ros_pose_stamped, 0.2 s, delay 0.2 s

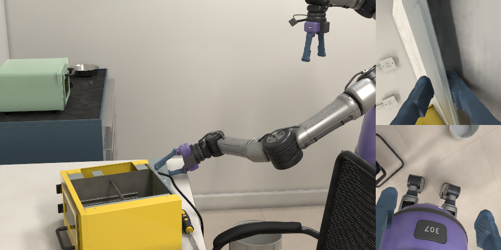R 376 31 1118, 0 0 -100, 0 -100 0, 100. L 646 546 778, 63 66 -41, -28 -29 -91, 15. Camera -615 1931 1538, 61 -73 -31, -77 -63 0
right_pose: {position: {x: 0.3756, y: 0.0307, z: 1.1179}, orientation: {x: -1.000, y: 0.000, z: 0.000, w: 0.000}}
right_gripper: {position: 0.1000}
left_pose: {position: {x: 0.6456, y: 0.5458, z: 0.7780}, orientation: {x: -0.778, y: 0.314, z: -0.204, w: 0.505}}
left_gripper: {position: 0.0150}

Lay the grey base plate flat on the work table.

right_pose: {position: {x: 0.3755, y: 0.0306, z: 1.1180}, orientation: {x: -1.000, y: 0.000, z: 0.000, w: 0.000}}
left_pose: {position: {x: 0.6417, y: 0.5424, z: 0.7827}, orientation: {x: -0.826, y: 0.333, z: -0.171, w: 0.422}}
left_gripper: {position: 0.0332}
